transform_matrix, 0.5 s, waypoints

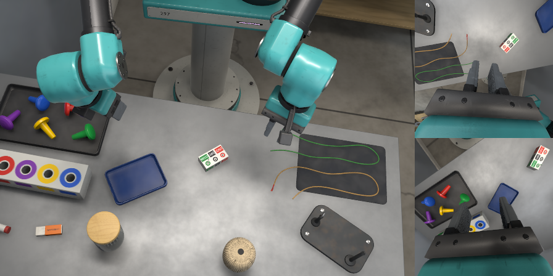R 692 -207 223, -27 20 -94, 38 92 9, 58. L 700 176 208, 21 -16 -96, -38 -92 7, 21. Camera 1167 20 1071, -45 0 -90, -10 99 5
right matrix: -0.884 0.378 -0.274 0.692 0.332 0.922 0.199 -0.207 0.328 0.085 -0.941 0.223; gripper: 0.058
left matrix: 0.900 -0.380 0.211 0.700 -0.353 -0.922 -0.157 0.176 0.254 0.067 -0.965 0.208; gripper: 0.021

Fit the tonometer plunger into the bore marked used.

right matrix: -0.483 0.760 -0.436 0.754 0.552 0.650 0.522 -0.060 0.680 0.011 -0.733 0.104
left matrix: 0.548 -0.759 0.351 0.710 -0.632 -0.651 -0.421 0.052 0.548 0.009 -0.837 0.080; gripper: 0.020
